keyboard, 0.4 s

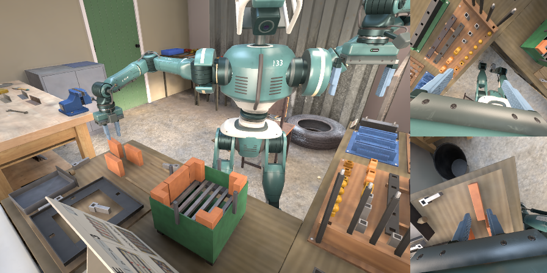R -420 454 867, 0 100 1, 68 0 73, 35. L 407 179 580, 0 100 0, -99 0 14, 110. Base. Camera 574, -1 48 88, 100 2 0

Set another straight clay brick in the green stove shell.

R> d2 f34
